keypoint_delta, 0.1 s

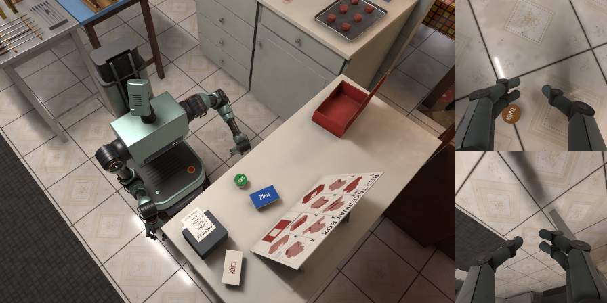R -329 1692 447, 8 95 -31, 99 -4 15, 25, tips 0 -22 146, 12 21 147, -12 21 147. L 93 1903 1083, -10 91 39, 94 -4 33, 35, tips 0 26 147, 12 -26 148, -12 -25 147. Base. Camera 2024, 1 87 49, 100 -1 0

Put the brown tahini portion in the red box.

R500500500504500501495500499t500500500i500500500m500500500 L500500500564497523436502477t500541502i500464502m500464503 B500500500
